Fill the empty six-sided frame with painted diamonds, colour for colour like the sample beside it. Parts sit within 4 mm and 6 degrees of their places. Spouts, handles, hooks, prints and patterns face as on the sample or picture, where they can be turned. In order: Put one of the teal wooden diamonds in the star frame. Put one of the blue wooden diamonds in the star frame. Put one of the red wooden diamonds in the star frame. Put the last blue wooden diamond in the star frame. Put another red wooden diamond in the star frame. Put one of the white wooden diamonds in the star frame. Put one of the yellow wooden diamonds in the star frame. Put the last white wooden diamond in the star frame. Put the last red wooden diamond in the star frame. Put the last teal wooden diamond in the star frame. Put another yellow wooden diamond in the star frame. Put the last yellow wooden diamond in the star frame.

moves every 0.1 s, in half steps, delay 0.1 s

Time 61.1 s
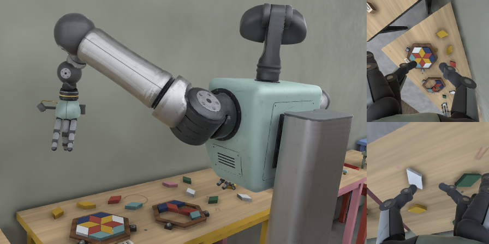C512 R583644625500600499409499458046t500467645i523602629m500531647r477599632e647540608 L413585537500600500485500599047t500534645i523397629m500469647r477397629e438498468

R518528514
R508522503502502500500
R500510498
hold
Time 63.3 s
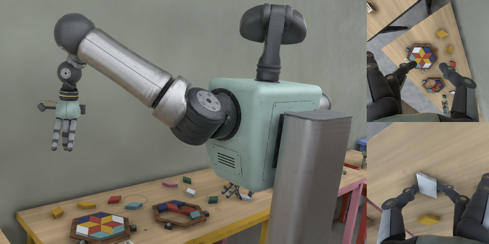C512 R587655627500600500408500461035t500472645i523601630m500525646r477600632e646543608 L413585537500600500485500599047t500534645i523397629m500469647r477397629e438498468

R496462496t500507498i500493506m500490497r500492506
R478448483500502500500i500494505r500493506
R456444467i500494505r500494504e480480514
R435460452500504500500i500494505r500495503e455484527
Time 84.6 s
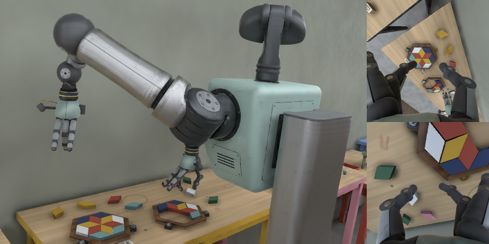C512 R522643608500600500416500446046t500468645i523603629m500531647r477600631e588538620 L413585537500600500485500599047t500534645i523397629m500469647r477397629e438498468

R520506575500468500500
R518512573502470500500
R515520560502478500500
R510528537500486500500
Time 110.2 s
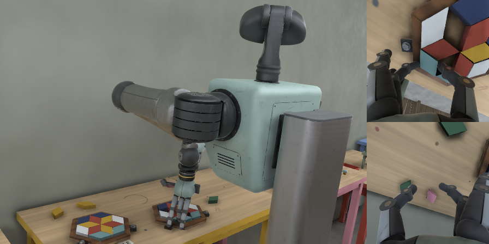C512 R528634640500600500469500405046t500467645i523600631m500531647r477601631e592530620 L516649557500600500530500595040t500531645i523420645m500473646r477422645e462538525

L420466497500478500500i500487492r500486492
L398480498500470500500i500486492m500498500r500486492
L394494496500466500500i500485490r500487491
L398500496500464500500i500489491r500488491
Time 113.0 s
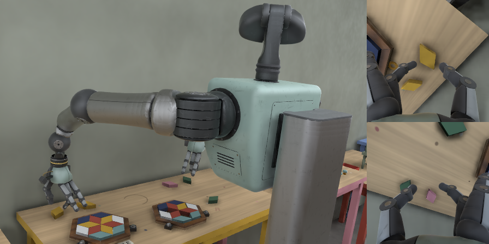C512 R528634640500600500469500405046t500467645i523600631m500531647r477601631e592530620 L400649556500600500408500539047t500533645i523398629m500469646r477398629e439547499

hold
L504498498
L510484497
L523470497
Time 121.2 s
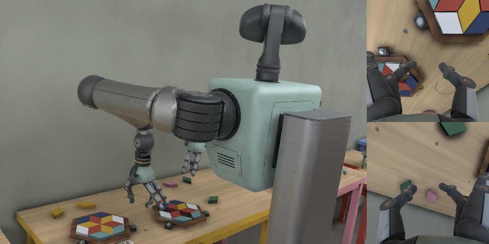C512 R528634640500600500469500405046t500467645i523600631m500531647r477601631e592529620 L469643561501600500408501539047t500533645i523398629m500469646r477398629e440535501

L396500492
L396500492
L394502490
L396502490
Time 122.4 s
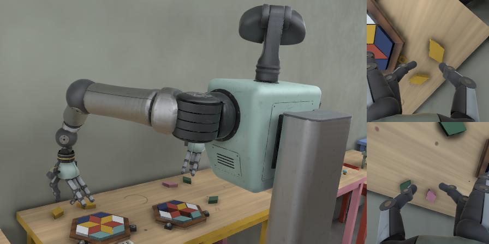C512 R528634640500600500469500405046t500467645i523600631m500531647r477601631e592529620 L403645557501600500408501539046t500533645i523398629m500469646r477398629e439542499

L492520497e513526514
L500510496e507520505
L502504496
hold
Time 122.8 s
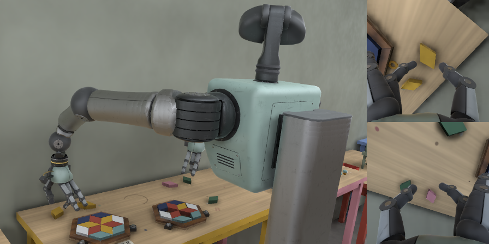C512 R528634640500600500469500405046t500467645i523600631m500531647r477601631e592529620 L401649557500600500408500539046t500533645i523398629m500469646r477398629e439546500

hold
hold
hold
L501514492500498500500t500499500m500501501
L499528488500496500500t500497500m500504500r500501500
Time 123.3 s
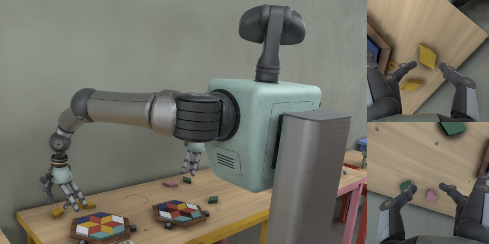C512 R528634640500600500469500405046t500467645i523600631m500531647r477601631e592529620 L401649557500600500408500538046t500533645i523398629m500469646r477398629e439546500

L501532490t500494499i500505504m500509499r500504503
L500524496t500497500i500499500m500502500r500499499
L502514496t500495500m500503500
Lt500499500i500498498m500502500r500498499
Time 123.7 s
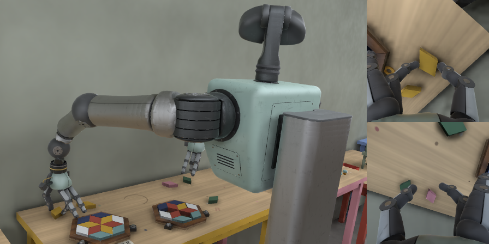C512 R528634640500600500469500405046t500467645i523600631m500531647r477601631e592529620 L400655556500600500407500537038t500529645i523399631m500473646r477399630e440550501

L502500496t500495499i500502502m500508498r500503503
L502496496t500494499i500506505m500510498r500506505
L502480496i500506505r500506505
L506462497t500493498i500506505m500509498r500506505
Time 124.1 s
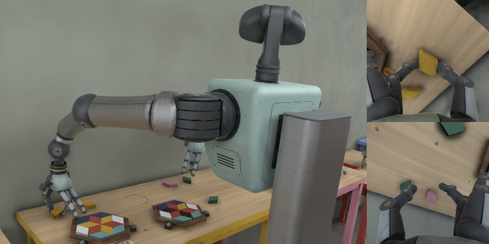C512 R528634640500600500469500405046t500467645i523600631m500531647r477601631e592529620 L400655555500600500407500537035t500528645i523401632m500475646r477401633e440549500

L528448499500496500500i500506505r500506505
L556446502500494500500i500507505r500506505
L580462503500492500500i500507504r500506504
L596482505500490500500i500506504m500510498
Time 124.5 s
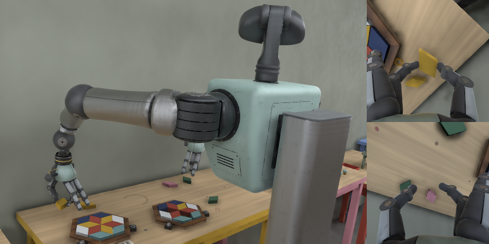C512 R528634640500600500469500405046t500467645i523600631m500531647r477601631e592529620 L408644556500600500406500534034t500527645i523409638m500475646r477408638e435540493

L604494508500488500500i500507504r500503502
L604500508500486500500i500507504r500504502
L604504508500484498500e505500509
L602502508500484498500
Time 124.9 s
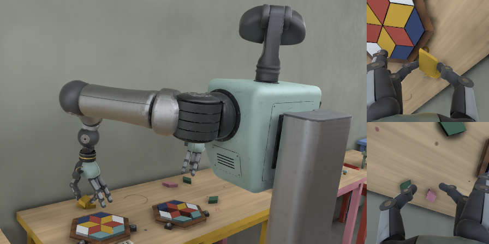C512 R528634640500600500469500405046t500467645i523600631m500531647r477601631e592529620 L431642558499600500403499525034t500527644i523417643m500475647r477413641e434540491

L604500508500484500500t500494499i500503501m500510497r500504502
L602502508498484500500r500505502
L602502508498482498500
L602502508500482498500i500502501r500504502
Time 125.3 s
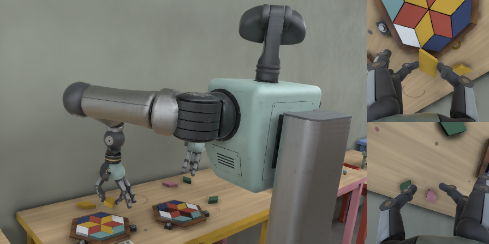C512 R528634640500600500469500405046t500467645i523600631m500531647r477601631e592529620 L453642561500600500401500512034t500527645i523421644m500475646r477418643e437542496

L604500508500482500500r500503502e525494541
L602502508500482500500e532484554
L602500508500484500500
L602500508500484500500
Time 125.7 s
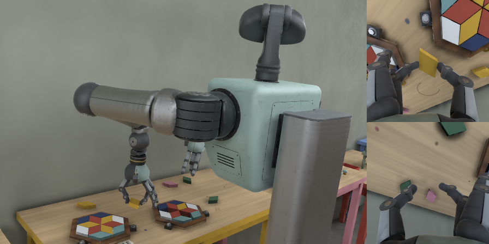C512 R528634640500600500469500405046t500467645i523600631m500531647r477601631e592529620 L476642563500600500400500498034t500527645i523422645m500475646r477422645e443542506

L600502507500484500500e546492558
L602502508500484500500e552484558
L600500507500486500500
L600504505500488498500e556500555
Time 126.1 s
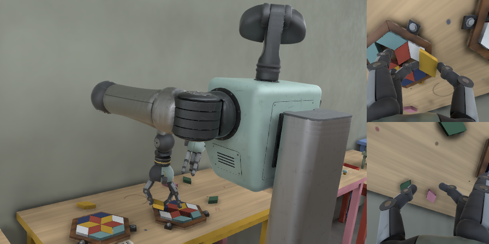C512 R528634640500600500469500405046t500467645i523600631m500531647r477601631e592529620 L499642565500600500401500486034t500527645i523422645m500475646r477422646e454542519

L592506507502490498500e557490551
L580512505502492500500e555502545
L554520502500494500500e543514531
L530524499
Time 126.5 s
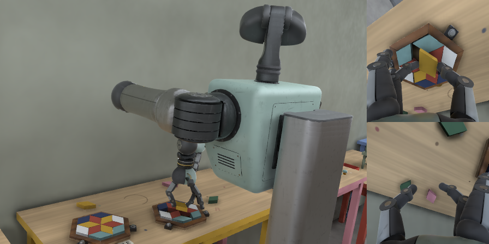C512 R528634640500600500469500405046t500467645i523600631m500531647r477601631e592529620 L518644567500600500402500480034t500527645i523422645m500475646r477422646e466542528

L512518499
L502510496
hold
hold
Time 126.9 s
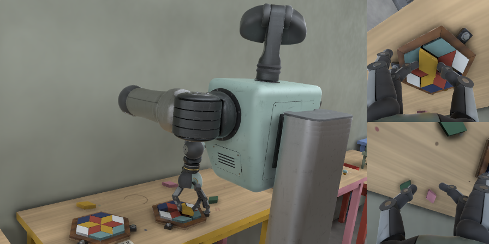C512 R528634640500600500469500405046t500467645i523600631m500531647r477601631e592529620 L521647567500600500402500479034t500527645i523422645m500475646r477422646e467544528

hold
hold
L498502498
hold
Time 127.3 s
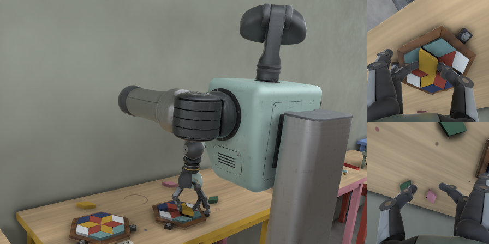C512 R528634640500600500469500405046t500467645i523600631m500531647r477601631e592529620 L521647567500600500402500479034t500527645i523422645m500475646r477422646e467544528

L498500498
L498500498
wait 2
L498504496
L498508496
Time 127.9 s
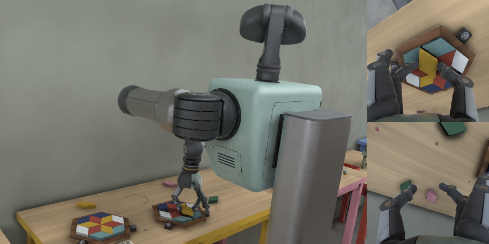C512 R528634640500600500469500405046t500467645i523600631m500531647r477601631e592529620 L520647567500600500402500479034t500527645i523422645m500475646r477422646e467544528

hold
L498504498
hold
hold
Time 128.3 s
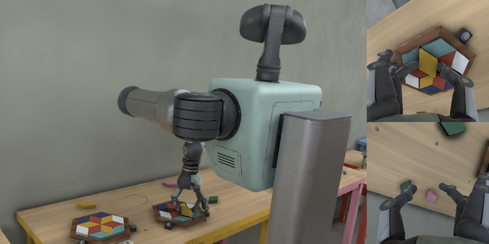C512 R528634640500600500469500405046t500467645i523600631m500531647r477601631e592529620 L520648567500600500402500479034t500527645i523422645m500475646r477422646e467545528

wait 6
L500502498
L502504498
L502508496
L500510496
hold
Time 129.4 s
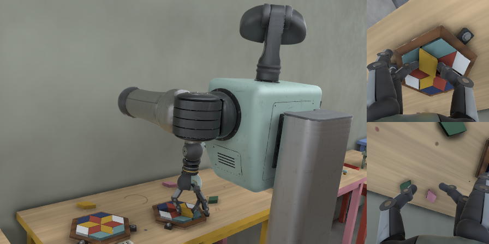C512 R528634640500600500469500405046t500467645i523600631m500531647r477601631e592529620 L520650567500600500402500479034t500527645i523422645m500475646r477422646e467546528

L500504498
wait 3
Lt500497499m500505499
Lt500501500m500501500
Lm500499500
hold
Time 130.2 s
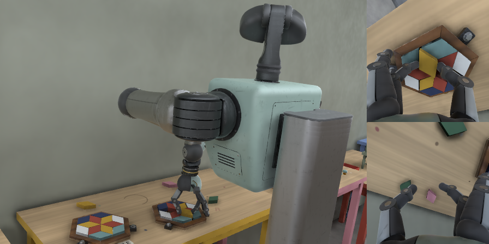C512 R528634640500600500469500405046t500467645i523600631m500531647r477601631e592529620 L520650567500600500402500479036t500529645i523422645m500474647r477422646e467546528

Lt500501500m500499500
Lm500499500
Lt500505500i500498499m500495500r500498499
Li500487493m500494500r500487493
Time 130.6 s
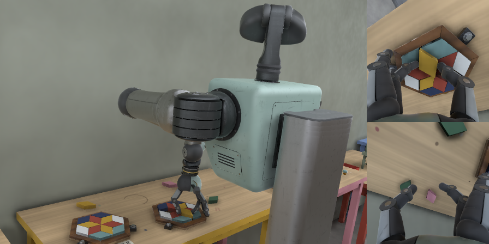C512 R528634640500600500469500405046t500467645i523600631m500531647r477601631e592529620 L520650567500600500402500479040t500530645i523422645m500473647r477422645e467546528

Lt500503500i500484491m500496500r500483489
Li500484490r500483489
L498492496i500487491r500489492
L496474498i500491493r500491493
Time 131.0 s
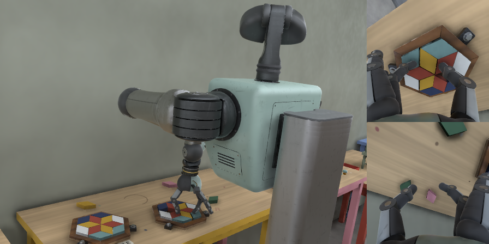C512 R528634640500600500469500405046t500467645i523600631m500531647r477601631e592529620 L520649567500600500402500479046t500533645i523404635m500469647r477403634e467545528

L476466499500498500500i500494495
L439470503500492500500
L415482504500484500500i500497497r500498498
L403492505500480500500
